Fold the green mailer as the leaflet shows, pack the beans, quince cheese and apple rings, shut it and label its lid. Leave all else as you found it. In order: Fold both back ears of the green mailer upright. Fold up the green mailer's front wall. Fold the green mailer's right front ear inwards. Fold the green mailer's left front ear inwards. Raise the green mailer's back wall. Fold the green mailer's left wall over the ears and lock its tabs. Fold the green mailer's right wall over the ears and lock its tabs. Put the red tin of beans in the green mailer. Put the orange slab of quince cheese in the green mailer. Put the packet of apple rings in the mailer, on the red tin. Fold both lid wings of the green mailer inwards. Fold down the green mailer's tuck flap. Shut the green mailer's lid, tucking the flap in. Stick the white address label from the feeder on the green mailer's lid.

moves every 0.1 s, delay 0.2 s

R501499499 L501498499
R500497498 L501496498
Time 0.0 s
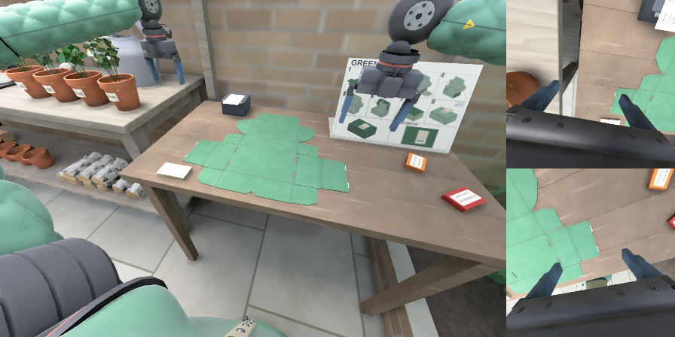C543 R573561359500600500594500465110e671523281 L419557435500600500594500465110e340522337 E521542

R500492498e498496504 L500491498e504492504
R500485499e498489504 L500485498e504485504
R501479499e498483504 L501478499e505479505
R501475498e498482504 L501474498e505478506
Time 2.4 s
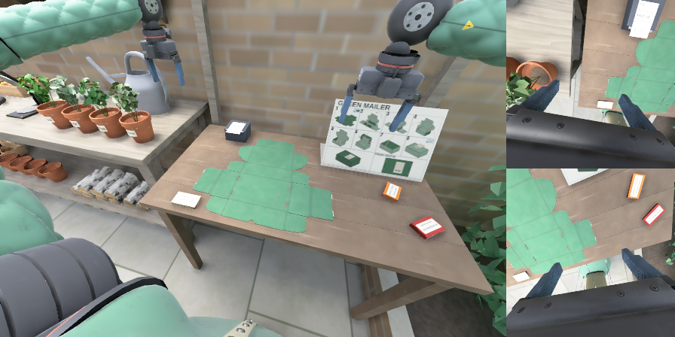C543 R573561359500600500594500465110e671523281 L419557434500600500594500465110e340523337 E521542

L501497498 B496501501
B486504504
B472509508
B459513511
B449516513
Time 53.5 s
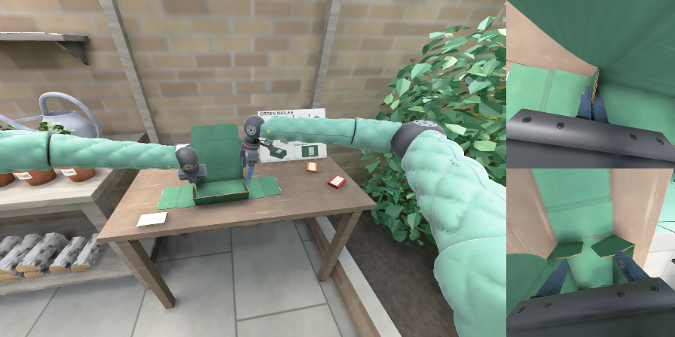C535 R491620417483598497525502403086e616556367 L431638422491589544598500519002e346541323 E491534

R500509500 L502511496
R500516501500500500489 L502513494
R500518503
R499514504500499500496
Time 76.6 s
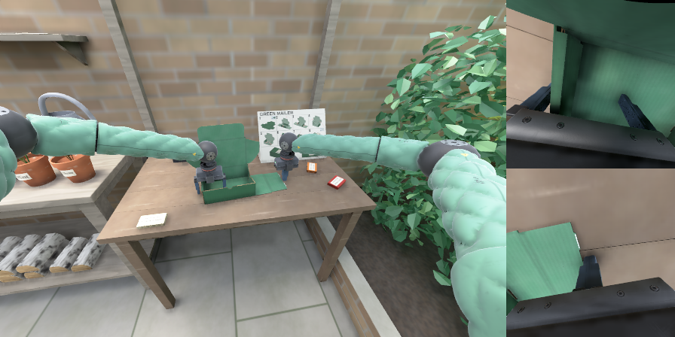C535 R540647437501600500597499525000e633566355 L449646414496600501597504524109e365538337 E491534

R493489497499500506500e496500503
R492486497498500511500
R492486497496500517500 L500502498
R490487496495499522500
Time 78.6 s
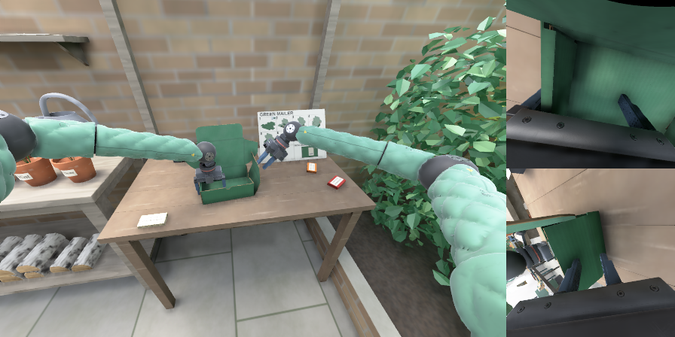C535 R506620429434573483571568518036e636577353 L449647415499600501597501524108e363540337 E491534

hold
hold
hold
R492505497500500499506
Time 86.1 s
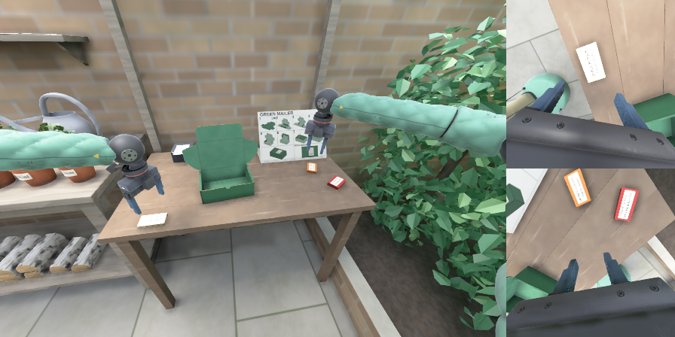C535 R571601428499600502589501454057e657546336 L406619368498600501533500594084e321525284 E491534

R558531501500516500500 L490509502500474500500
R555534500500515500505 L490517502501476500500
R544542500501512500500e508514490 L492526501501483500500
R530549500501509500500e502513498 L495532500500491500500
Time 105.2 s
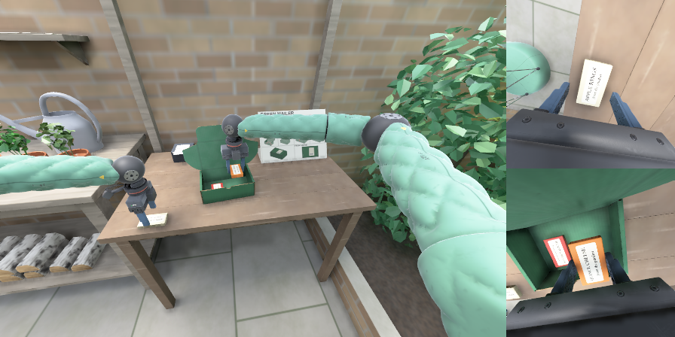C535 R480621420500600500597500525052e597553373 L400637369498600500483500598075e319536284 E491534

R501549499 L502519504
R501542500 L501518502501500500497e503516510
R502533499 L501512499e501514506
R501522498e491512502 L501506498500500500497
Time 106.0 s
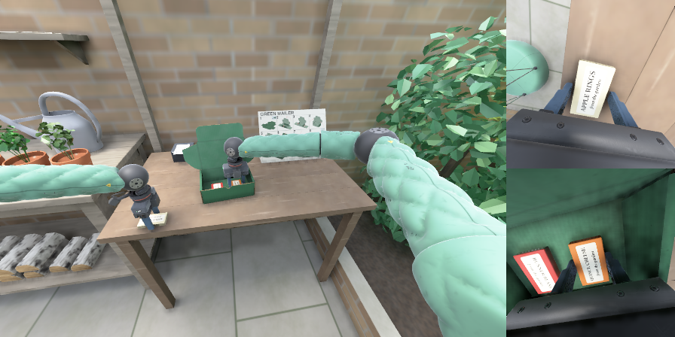C535 R480646420500600500597500525052e595565374 L401647370500600500483500599066e320541286 E491534

hold
L501498499500500500497
hold
L501498499500500500497
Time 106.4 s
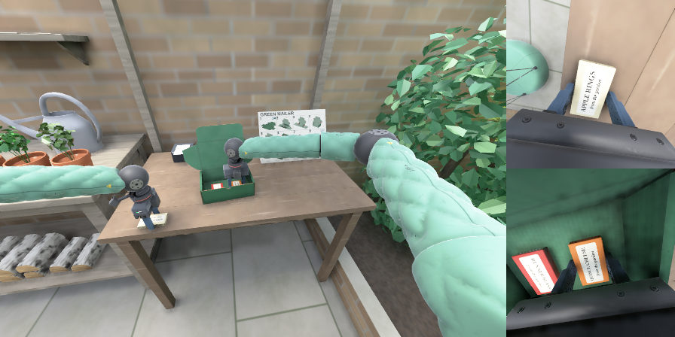C535 R480646420500600500597500525052e595566374 L400647370500600500483500599060e320542286 E491534

hold
L501498499500500500497
hold
hold
L501497499
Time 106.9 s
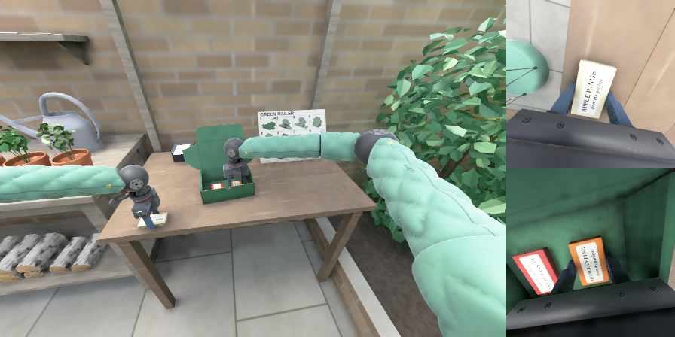C535 R480646420500600500597500525052e595566374 L401647370500600500483500599054e320542286 E491534

L502497499
hold
L502498499
hold
hold
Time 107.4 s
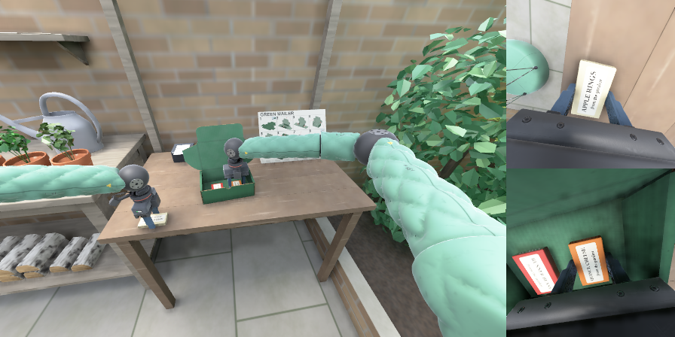C535 R480646420500600500597500525052e595566374 L401647370500600500483500599054e320542286 E491534

R501499500500500500515 L501477499
R501495500 L501455499
R501478499 L503440501501502501500
R501460498 L509438505500506501500e505478502
R502446499 L524454516500517500500e517479524
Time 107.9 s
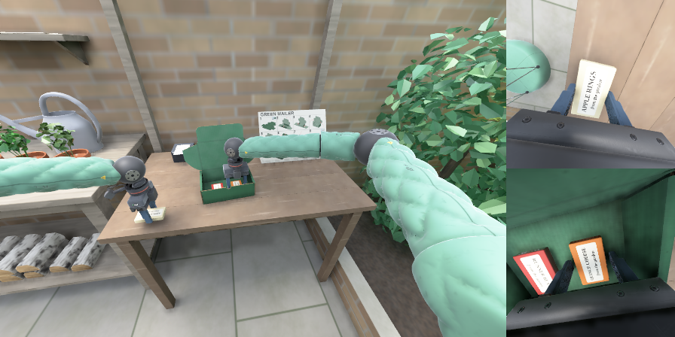C535 R480645420500600500597500525067e595565373 L401635370500600500483500599054e319539283 E491534

R505441501500502500497 L540471529500529500500
R516444506499509502500 L549487538499536501500
R530454508497516504500e522483493 L551494539499537500500e539497559
R545463511496524505500 L552496539500538500500e542498557
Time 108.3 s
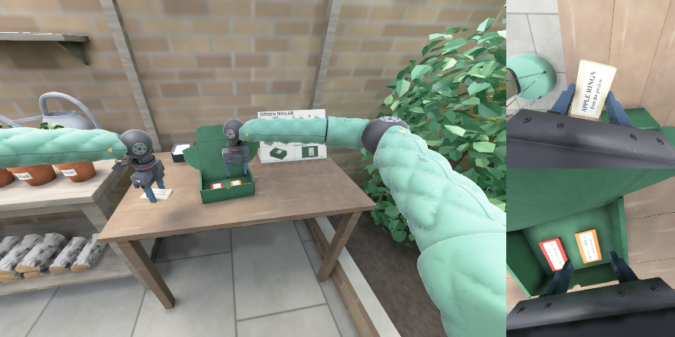C535 R481623421500600500597500522067e598556374 L412618379500600501513499599054e324530290 E491534

R552471513495528506497 L552495538501538500500e542502553
R555478514495530506500 L551495537501538500500e544506551
R555478516495531506497 L551496538501539500500e546508549
R550478517494532506500 L550497538500538500500e548509547
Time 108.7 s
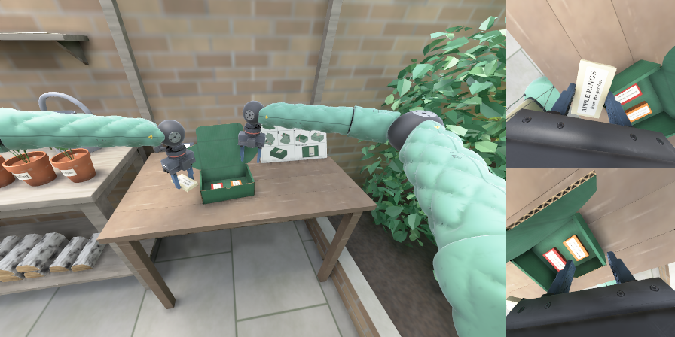C535 R499609426491600496599508487061e612550367 L433617395500600500563500578054e339528311 E491534

R542479518493532506500 L546498535500535500500e546512542
R526480521492533506500 L535506527501527500500e537516533
R508482523490532506500 L521514516501517500500e526517523
R491481525489532506500 L508511507501508499500
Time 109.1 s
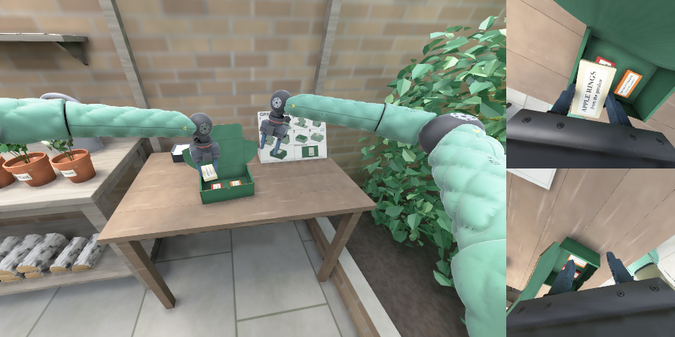C535 R518601434480598493581513443058e628549359 L453617411499600500593501536054e357530329 E491534

R482482526488532506503 L501503502
R480484525488531506500
R483486522490528506500 L500498498500500500500
R490490514494518504500
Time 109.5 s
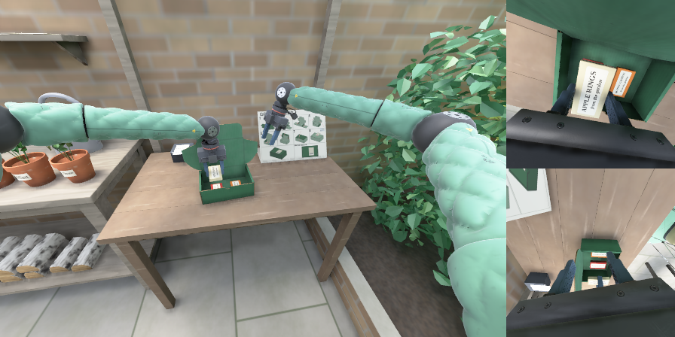C535 R515594445467594489545506411059e625549360 L457621414500600500597500525054e363533334 E491534

R496495505
hold
hold
hold
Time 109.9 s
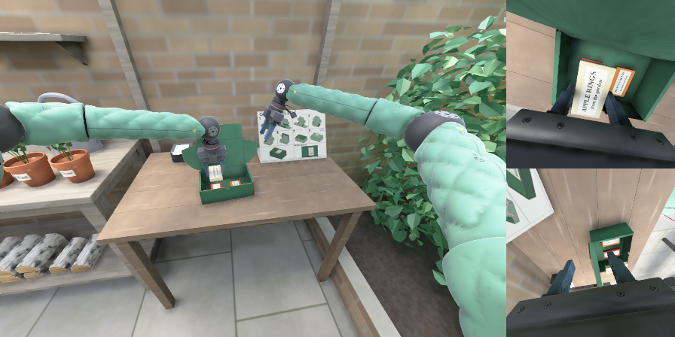C535 R511591450460591490525500403061e620549363 L457621414500600500597500525054e363533334 E491534

hold
L499499499
hold
hold
hold
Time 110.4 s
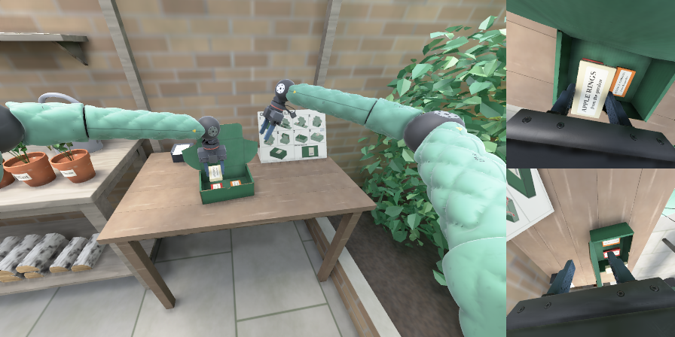C535 R511591450460591490525500403061e620549363 L457621414500600500597500525054e363533334 E491534

hold
R498498498
R497498497 L498499499
hold
L498499498
hold
L499498499
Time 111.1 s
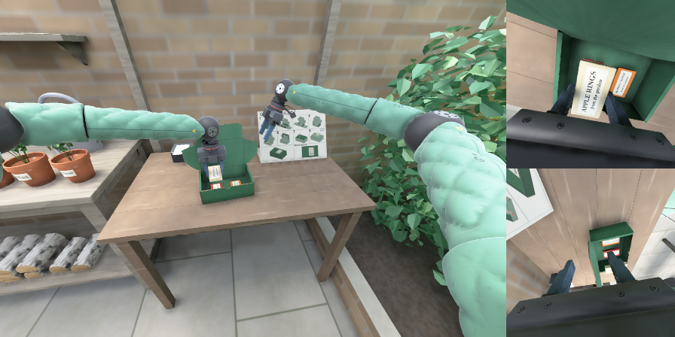C535 R511591450460591490525500403061e620549363 L456621414500600500597500525054e363533334 E491534

R499498499 L499502499
L499518500
L499533500
L500538501
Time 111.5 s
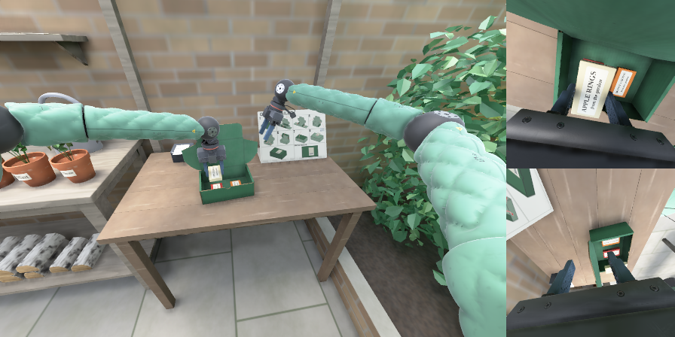C535 R511591450460591490525500403061e620549363 L456622414500600500597500525054e362533334 E491534

L500533501e510521510
L500527500
L499518499
L499509499
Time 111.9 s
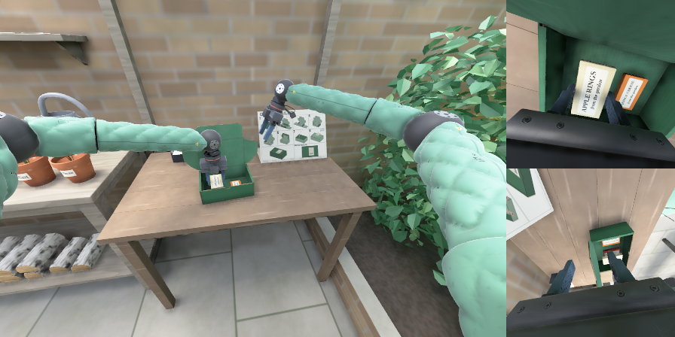C535 R511591450460591490525500403061e620549363 L456635415500600500597500525054e364541336 E491534

L499502499
hold
hold
L499498499500500500514
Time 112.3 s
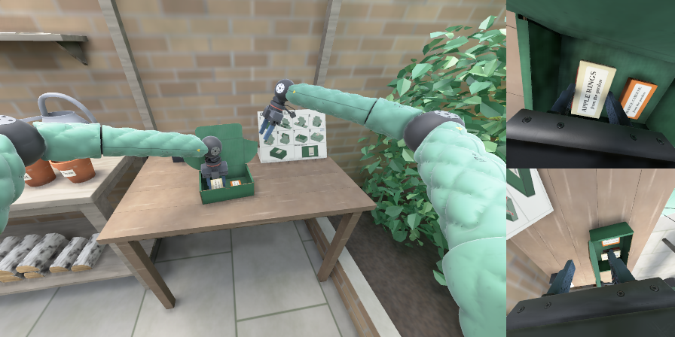C535 R511591450460591490525500403061e620549363 L456642415500600500597500525054e365544337 E491534

hold
hold
hold
L499493499
L499475499
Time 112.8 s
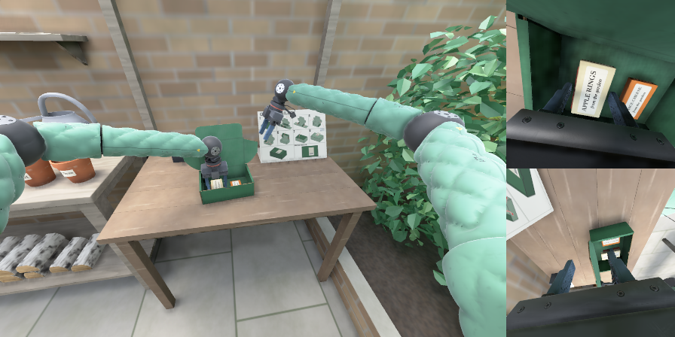C535 R511591450460591490525500403061e620549363 L456642415500600500597500525068e365544337 E491534

L498454498500499500500
L494439497500497499500e496476493
L485438495500492498495e489475487
L468451491499482496500e475486478
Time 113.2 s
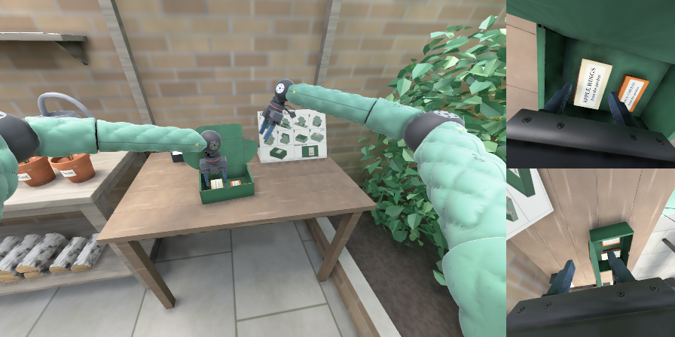C535 R511591450460591490525500403061e620549363 L456633415500600500597500526068e363539335 E491534

L451465488499473493494e462497469
L441474487498469492500e457502463
L438476487498467491495e458502460
L440477487498466491500e461503459
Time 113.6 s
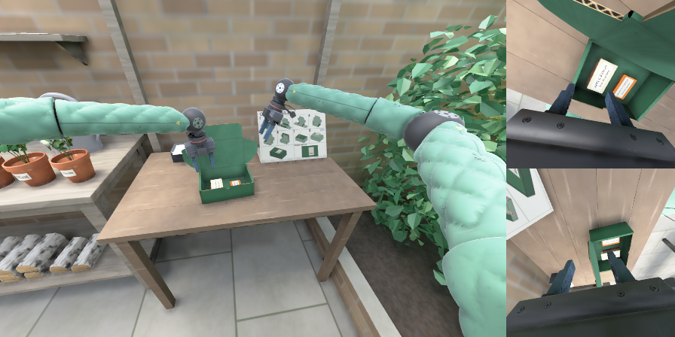C535 R510591450460591490525500403061e620549363 L444612412506600500588495548057e351530325 E491534

L446477490498466491500e468503463
L458477502496465491500
L475480514494465490504
L490482526493465488500
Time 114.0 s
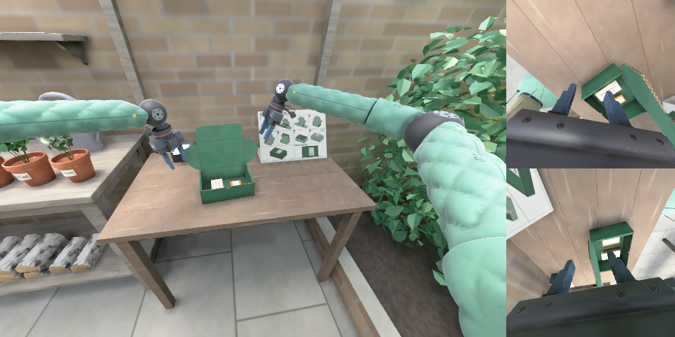C535 R511591450460591490525500403061e621549363 L420602407518598503553487584052e334529305 E491534

L499482532492465487508e511503516
L504482534492466488500e516501522
L505483531493470489500e515501520
L504490517496482493500
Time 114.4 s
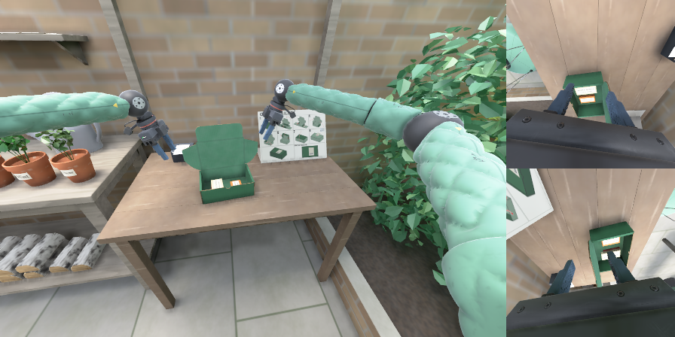C535 R511591450461591490525500403061e620549363 L413595417532594506503492600060e332530303 E491534

L501495505
L500498499
hold
hold
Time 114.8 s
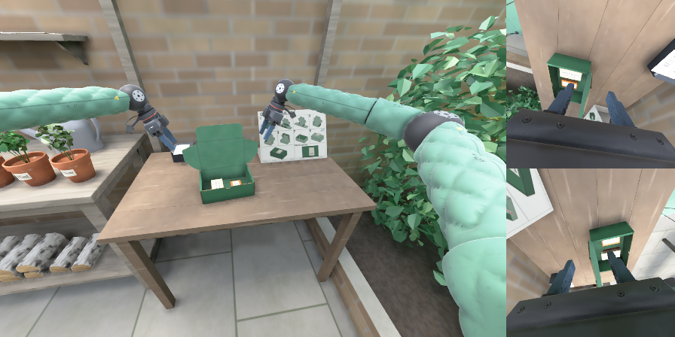C535 R511591450460591490525500403061e621549363 L414591426540591510474501597060e335529306 E491534

hold
L502499499
hold
L502499499
L501498499
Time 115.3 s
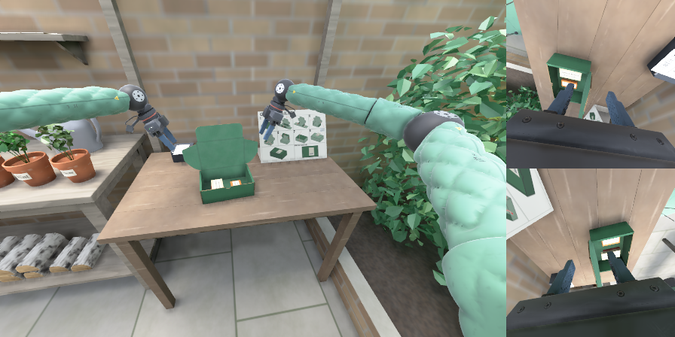C535 R511591450461591490525500403061e621549363 L414591426540591510475500597060e335529306 E491534

hold
R501498499500500500489 L500498499501500500490
R496508500499500500500 L504508501499500500500
R489523502497500499479 L511523504497500499480
R485535501496500499500e473516514 L516535506496500499500
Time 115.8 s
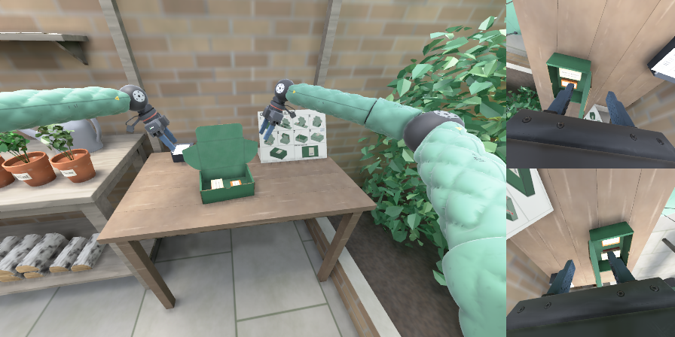C535 R511591450461591490525500403061e621549363 L414591426540591511475500597060e335529306 E491534

R485538498498500499490 L517537505498500500490e516519524
R488528495e486516507 L513529502e512511517
R492516494 L511516499
R497510495 L506510497
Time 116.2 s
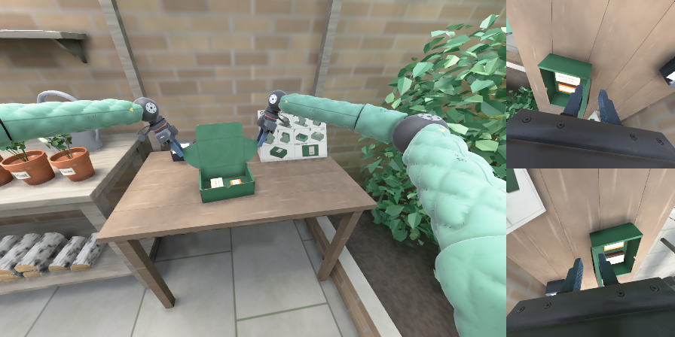C535 R505605450462591486525496403030e615552365 L420605428540591506475504597030e339535312 E491534

hold
hold
R500499500500500500470 L500499500500500500470
hold
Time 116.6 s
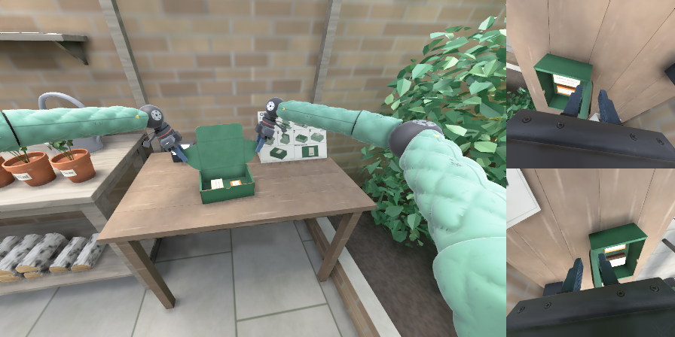C535 R503609449462591487525496403030e615556366 L422609428540591507475504597030e339536314 E491534

hold
hold
hold
hold
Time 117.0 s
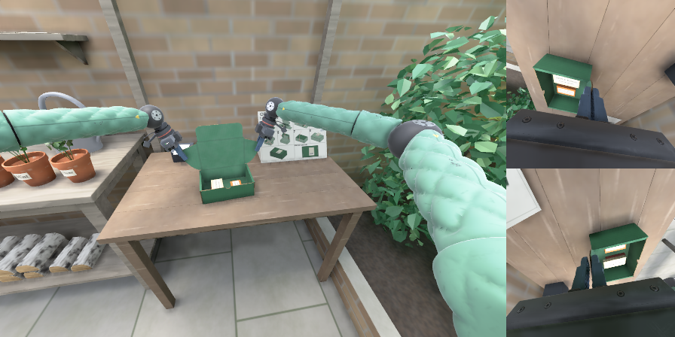C535 R503610449462591486525496403002e614556366 L422610428540591507475504597002e340536314 E491534

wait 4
R502497499 L500497498
hold
R502498500
hold
L499498499
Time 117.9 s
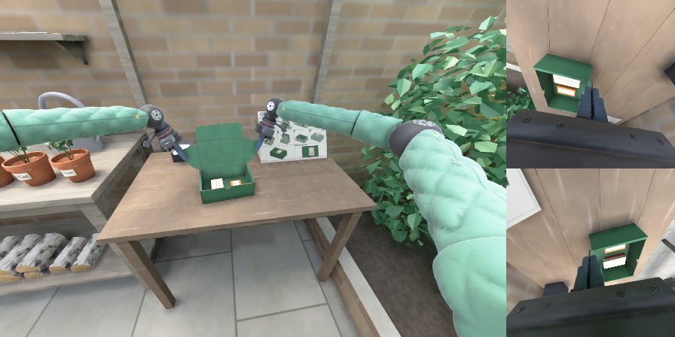C535 R503609449462591486525496403002e615556366 L422609428540591507475504597002e339536314 E491534

R502498499
R503498495500508500500 L501498495500493500500
R504498489500519500500 L503497489500481501500
R503497483501528500500 L507496484501471501500
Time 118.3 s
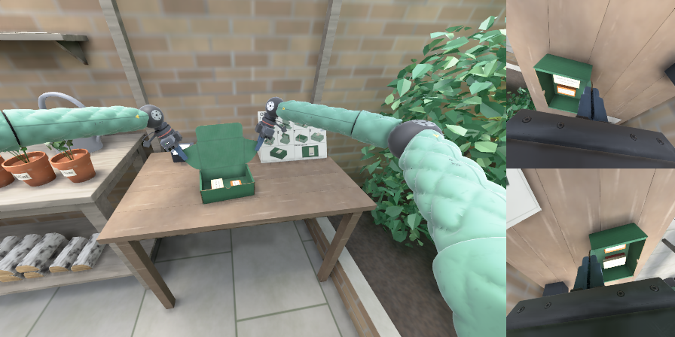C535 R503609449462591486525496403002e614556366 L422609428540591507475504597002e340536314 E491534

R502497480501534499500 L510497482501466501500e500478493
R499498479501536499500 L512497483500464501500
R496499481501536499500e506487496 L513498485500465501500
R494500483500535499500e500486499 L514499487500465501500
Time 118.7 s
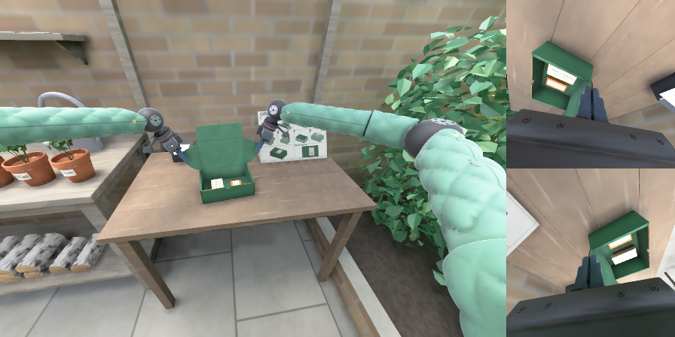C535 R504609444460592502489497401002e624553361 L425609423534592521442502581002e336529308 E491534

R491499484500533499500e493486503 L516499490500466501500
R489499484501534499500e488487505 L517499492500466501500e521488518
R487499485501535499500e482487509 L519499493501465501500e515513522
R485500486501537500500e475490512 L520500495501463501500e518518528
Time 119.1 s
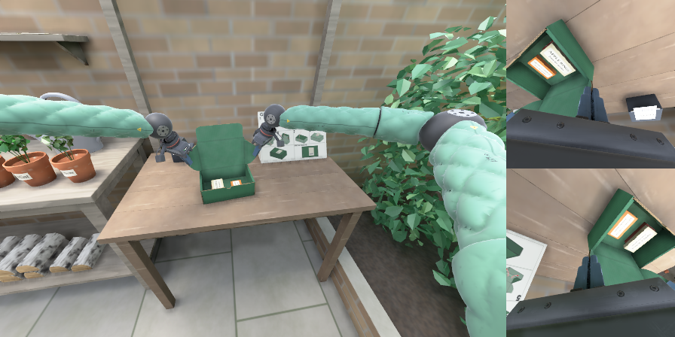C535 R501609437467592522442499418002e627546359 L430609418518592535410501543002e341515309 E491534

R483499488501536500500e470492515 L519499498501464500500e528505531
R483499491501534500500e466494516 L519499500501466500500e534496531
R487499493501526500500 L515499500501474500500
R493500494503514501500 L510499498503486501500
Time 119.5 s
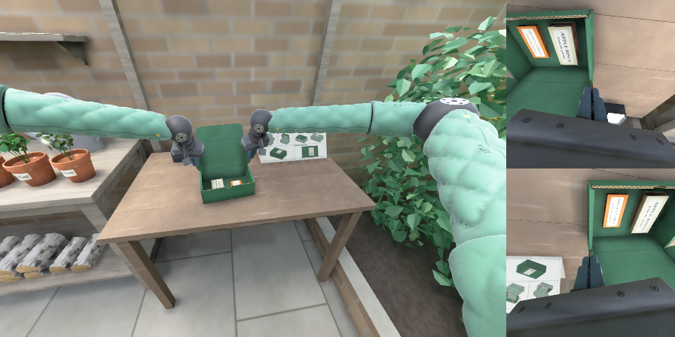C535 R495609432483592537409500458002e620540362 L438609417497591541400500492002e348516317 E491534

R499502493507504502500 L505502494507496502500
R502506490513500503500 L502506490513500504500
R503509489517499504500 L501509489517502505500
R504512489519499504500 L502512489519501505500e501511506
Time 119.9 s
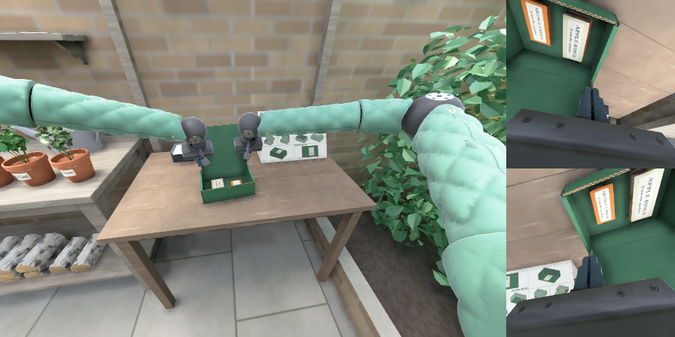C535 R492610429491589544402500481002e615539364 L442610416486589543405500468002e355514321 E491534

R503512491518499504500 L502512491518500505500e504513509
R503512493517499504500 L502513492517501505500e503516510
R502512494516499503500 L501512492516502505500e502520510
R502510494515499503500 L501511493515501504500e504520511
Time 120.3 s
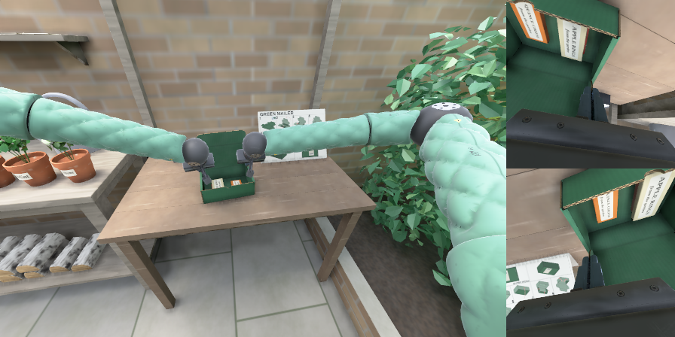C535 R493615426485574565402498479002e621545363 L442614413481574564405501470002e354516322 E491534

R501507495511500502500 L501508495511500502500
R500503497506500501500
L500500499501500500500
hold
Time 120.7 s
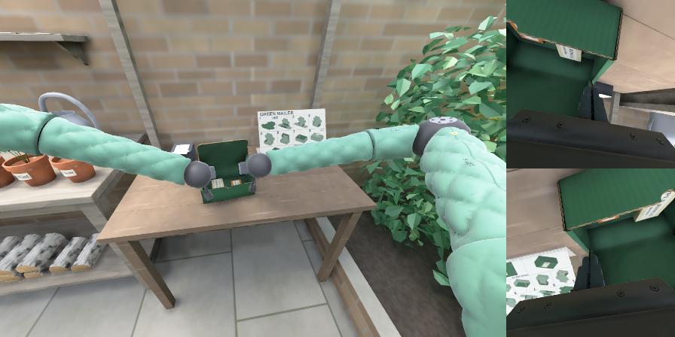C535 R494619423481558579403498478002e625553361 L443619410478558579404501472002e355522325 E491534

hold
R500498499500500500522
hold
hold
hold
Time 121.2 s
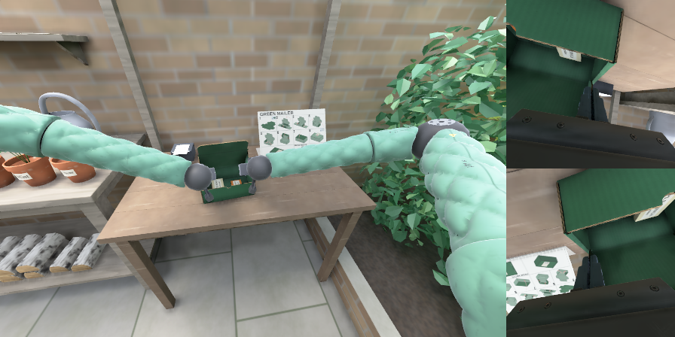C535 R494620423480557580403498477002e625554361 L443619410478557579404501472002e355523326 E491534

hold
hold
hold
hold
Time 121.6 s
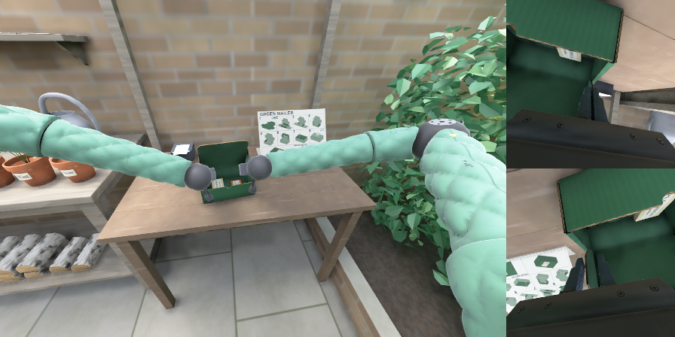C535 R494620423480558579403498477024e625554361 L443619410478557579404501472002e355523326 E491534

R503496489500499499500e502498499
R511492471499496497500e511490493
R519479463497491492506
R524462469494485487500
R525452480490481483512e525450475
